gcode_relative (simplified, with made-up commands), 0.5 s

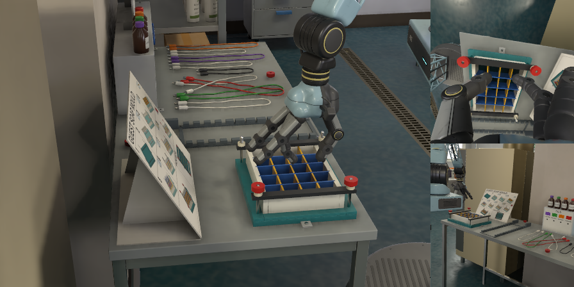R 492 497 1053, 5 1 -100, 95 29 5, 43, tips 0 -34 176, 30 123 159, 0 32 178, -30 124 158. Base. Camera 571 1829 1736, 9 -89 -44, -100 -9 -2

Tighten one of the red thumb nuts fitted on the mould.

G91 G1 X43.0 Y8.7 Z-4.0 A-0.1 B0.3 C51.6 S42.8
